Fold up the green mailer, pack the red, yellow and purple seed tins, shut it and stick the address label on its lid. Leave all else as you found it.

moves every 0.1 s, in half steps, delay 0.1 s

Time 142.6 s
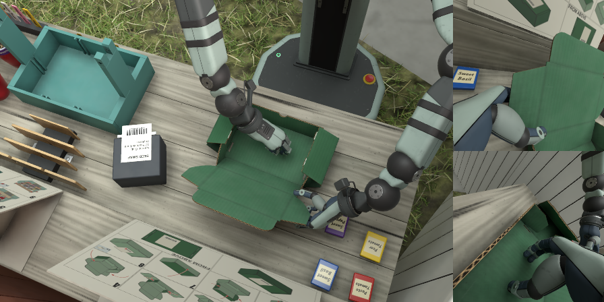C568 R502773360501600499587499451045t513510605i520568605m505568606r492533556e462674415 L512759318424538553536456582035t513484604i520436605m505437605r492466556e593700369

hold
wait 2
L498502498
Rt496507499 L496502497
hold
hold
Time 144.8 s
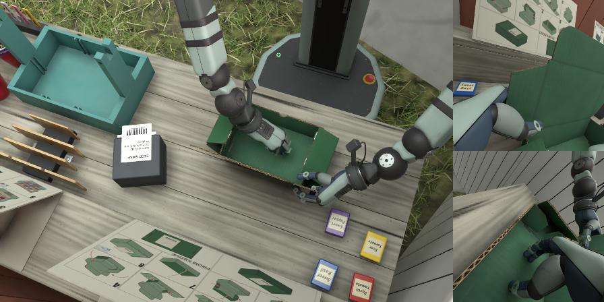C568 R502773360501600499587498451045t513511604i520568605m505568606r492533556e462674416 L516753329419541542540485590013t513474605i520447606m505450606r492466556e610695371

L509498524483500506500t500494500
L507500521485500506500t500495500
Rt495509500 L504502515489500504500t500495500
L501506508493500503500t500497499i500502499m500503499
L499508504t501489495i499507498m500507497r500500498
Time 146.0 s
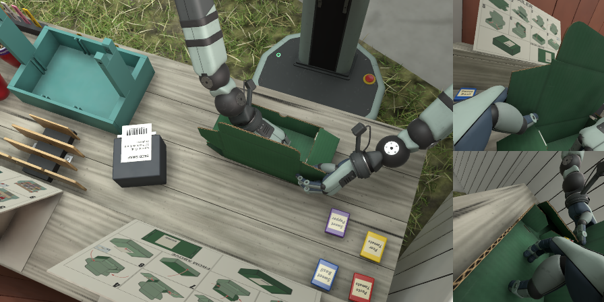C568 R502773361501600499587498451044t513511605i520568605m505568606r492533556e462674416 L518753334417542536541503591000t513461602i519450605m505451605r492466552e615697373

R499520504t495499500i500508500m500508500 L502510502r500500498
R499494504t495497500 L501510504500498500500
R497462504t495496500 L501512506
R498424502t500495500i500501500e482450524 L503510507500500498500r500499498
R495402507t504495500
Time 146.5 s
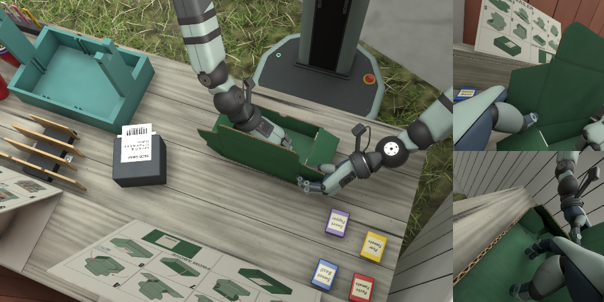C568 R502768361502600499587497451055t508508604i520576605m505576605r492533556e461672417 L518754334415541535540504592000t514460602i519450605m505451604r492466549e616698373

R483402518498500498500 L503510508
R468414526497502495500t503497500
R444436534493506491500 Lt499487493r500499499
R425456544490510484500
R413472544488512482500
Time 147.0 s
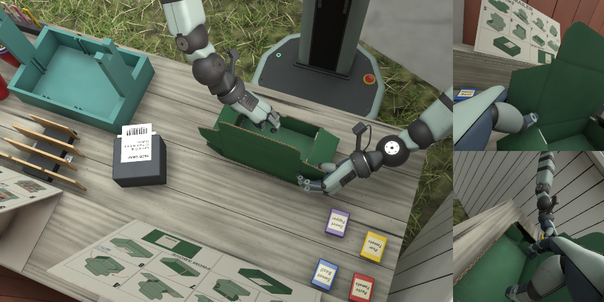C568 R493746367507600494585491448060t512503604i520576605m505576605r492534556e453655429 L518754335416541535540505592000t514461602i519450605m505451605r492465547e616698373

R407484539488512484500
R407498529488512484500
R411516517488512484500
R438548507490512484500
R474572500490512484500
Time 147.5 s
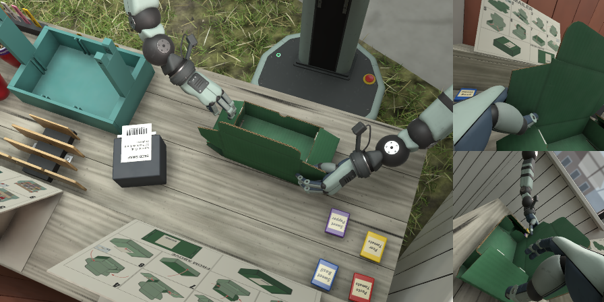C568 R471744374520596482577473442060t512503604i520576605m505576605r492533556e435659447 L518754335416541535540505592000t514461602i519450605m505451605r492464547e616698373

R499574496488514484500
R507560497488512484500
R506532499491508491500
R502510500 Lt499487494r500499500
R504500503500500500500
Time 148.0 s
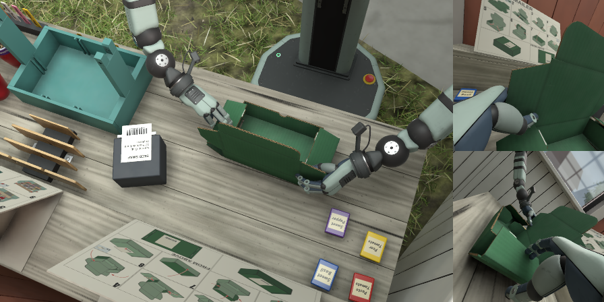C568 R468760373531591471566458438060t512503604i520576605m505576605r492533556e429677446 L518754335416541535540505592000t514461602i519450605m505451605r492464547e616698373

hold
hold
R500500500
R504500499500498500500t500502500i500498500m500498500
R521498493498490498500t500505500i500495500m500495500
R539498485496482497500i500495500
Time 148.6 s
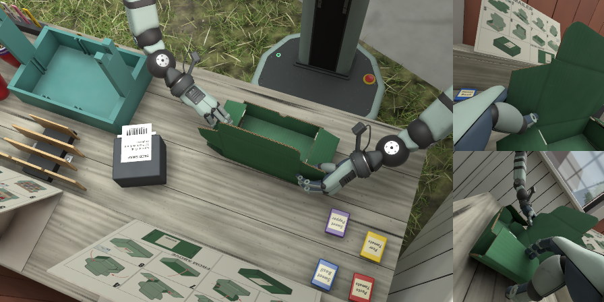C568 R469760373531591471566458438060t512503604i520576605m505576605r492533556e429677446 L518754335416541535540505592000t514461602i519450605m505451604r492463547e616698373

R542500486498476498500t500505500i500495500m500495500
R538500491500472500500t500501500i500499500m500499500
R531500494501472504500t501511500i500495500m500496499r500500499
R527502496503474507500t502522497i499491499m500491498r500500497 Lt498488494i499509496
R520508499508478513500t502529495i499487499m500488497
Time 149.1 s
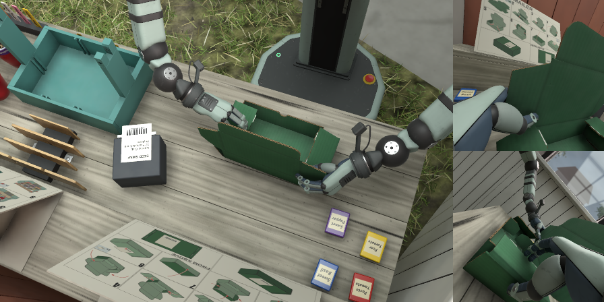C568 R479760370537590478578457454049t512508604i520570605m505570605r492534555e434679437 L518754335416541535540505592000t514461602i519450605m505451604r492463547e616698373

R514510500511484522500t500497500i500501500m500501500r500500501e528480474
R513506496510492526500t499490501e532470474
R513504496511498524500t498487501i501508501m500507502
R504504499506500515500t498492500i501503500
Rt499496500i501502500
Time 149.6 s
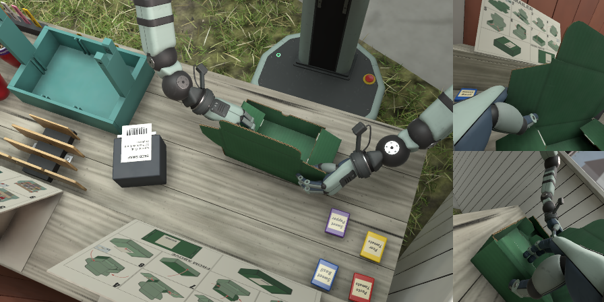C568 R482762369521597491589477461044t513510605i519567605m505567605r492533555e442673430 L518754335416541535540505592000t513461602i520450604m505451604r492463547e616698373

R498500502i501500500
Ri500499500
Rt500502500i500499500
Rt500503500
R498500500t500504500
Rt500505500
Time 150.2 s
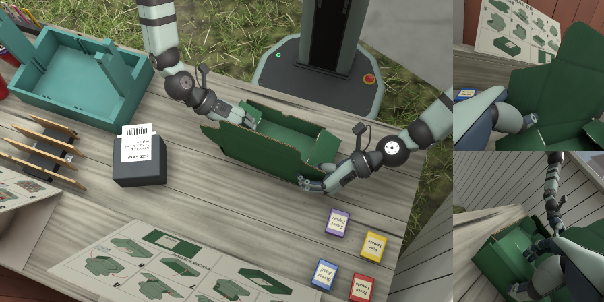C568 R482763369519598491590479461049t512506605i520568605m505568605r492534555e443672430 L518754335416541535540505592000t513461602i520450604m505451604r492463547e616698373

R498500500t500505500
Rt500505500m500499500
Rt499505500
Rt499505500
hold
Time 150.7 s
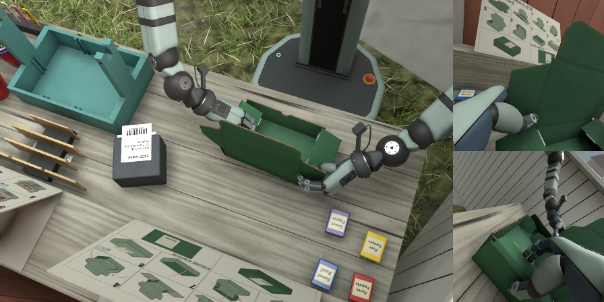C568 R481763369519598491590479461046t513509605i520568605m505568605r492534555e442672430 L518754335416541535540505592000t513461602i520450604m505451604r492463547e616698373

Rt499504499
Rt499504499
hold
hold
hold
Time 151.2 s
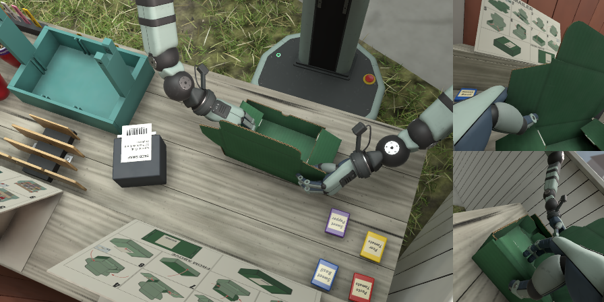C568 R481763369519598491590479461043t513511604i520568605m505568605r492534555e442672430 L518754335416541535540505592000t513461602i520450604m505451604r492463547e616698373

R510504503508504515500t499501500i500497500m500497500
R515510508514506528500t499500500i500495500m500495500
R513516508515504535500m500495500
R503520505515502535500i500495500m500500499
R500520502515500533500t501506500i499498500m500499500
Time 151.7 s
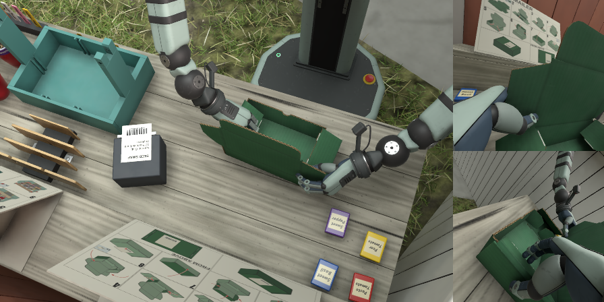C568 R483765370502600499591497458040t512511604i520564605m505564605r492534555e450666426 L518754335416541535540505592000t513461602i520450604m505451604r492463547e616698373

R498518500515500533500t501508500i499498500m500498500r500500498
R500516502517500535500t501508500i499498500m500496500
R500512502515500533500t501506499i500497499m500495499
R500506500509500520500t500507499i500495499m500495499r500501498
Rt500507499i500495499m500495499
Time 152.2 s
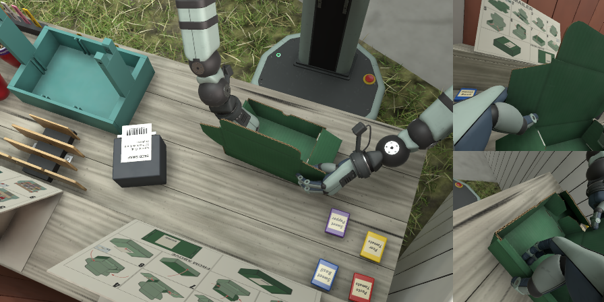C568 R482769371472595513586531459030t513518604i519560605m505561605r492534554e467662418 L518754335416541535540505592000t513461602i520450604m505451604r492463547e616698373

R500502502t500508499
Rt500510498i500495499m500496499r500500498
Rt500510498m500495499
Rt500511498i500495499m500495499r500500498
Rt500511498m500495499r500500498
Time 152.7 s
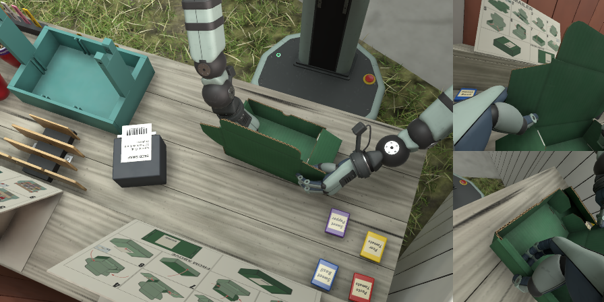C568 R481770371469594515585534460022t513521603i520556604m505557604r492534551e469662417 L518754335416541535540505592000t513461602i520450604m505451604r492463547e616698373

Rt500507499i500498500m500497499r500500498
Rt500513497i499496499m500495498r500501498
Rt501515496i499494499m500494498
Rt501517495i499493498m499492497
Rt501518495i499493499
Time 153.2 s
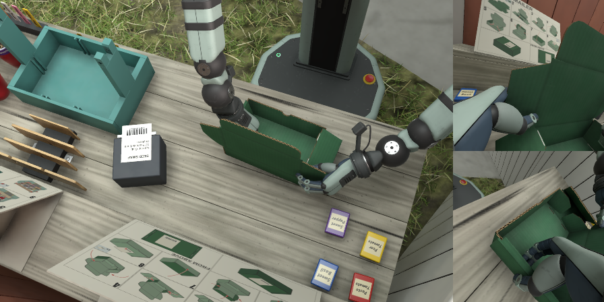C568 R481770371469594515585534460020t513522603i520555604m505555604r492535549e469662417 L518754335416541535540505592000t513461602i520450604m505451604r492463547e616698373

Rt501519494i499493498
Rt501519494m500493498
Rt501520493i499493497
R504498503495500493500t502521493m500492497
R501494506489502478500t502522493i499493498
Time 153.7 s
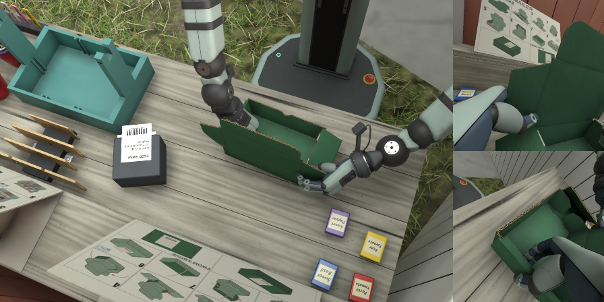C568 R481770371469594515585534460016t513524603i519552604m505553604r492535548e469662417 L518754335416541535540505592000t513461602i520450604m505451604r492463547e616698373

R497490508484502469500t502524491i499490497m500489495
R495490505483500465500t502524490i499489497m500489495
R493492505485500465500t502526489i499489496m500489495
R491494505483502465500t502529487i499491497m499492497r500499499
R487496506483502467500t502531486 Lt498489495i498510497
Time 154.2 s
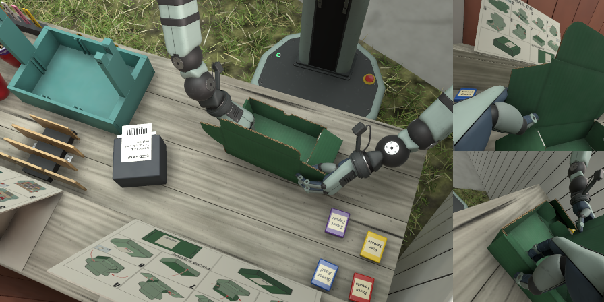C568 R481768372494600503590507457011t513524604i519548603m506548602r492538549e454665423 L518754335416541535540504592000t513461602i520450604m505451604r492463547e616698373

R487496506485502467500t503534484i499495498r500499499
R489500504490502474500t503535483i499495498
Rr500499499
R496504501499504494500r500499499
R496504501
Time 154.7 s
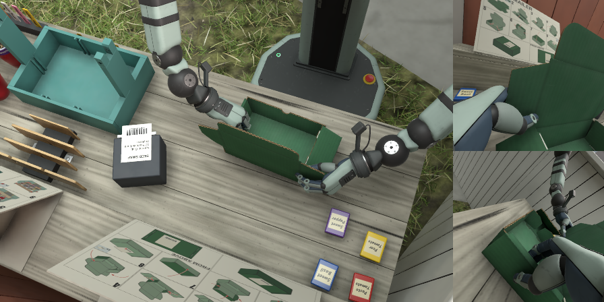C568 R481767372514599492590484459010t513523604i519546603m505546602r491538549e444671429 L518754335416541535540504592000t513461602i520451605m505452604r492463547e616698373

hold
L503510505
hold
Rm500496498 L503510507
Rt502534483 L505510507
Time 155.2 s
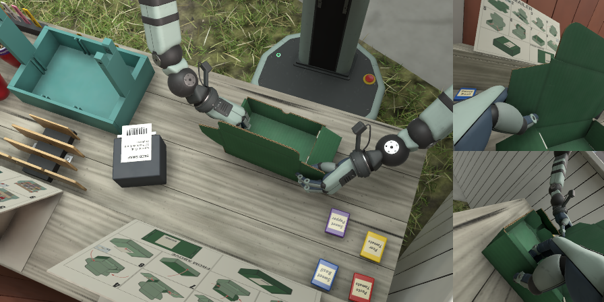C568 R481767372514599492590484458010t513523604i519546603m505546602r491538549e444671429 L518754335416541535540504592000t513461602i520451605m505452604r492463547e616698373

L505510507
L505510507
hold
L503510505
hold
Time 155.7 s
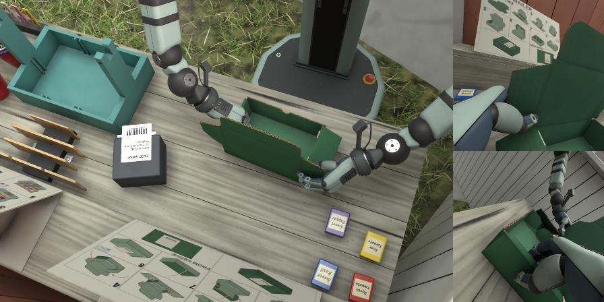C568 R481767372514599492590484458010t513523604i519546603m505546602r491538549e444671429 L518754336416541535540504592000t513462602i520451605m505451604r492463547e617698373

hold
R499502504504502499500t500519494i500498499m500498499r500499500 L503510505
R501502506505500505500t501500500i500499500m500499500r500500501
R508504503510500514500t500499500i500501500m500501500r500500501 L503510505
R510510501515502524500r500500501 L505510507
R510512499516502529500t500499500i500501500m500501500r500500501
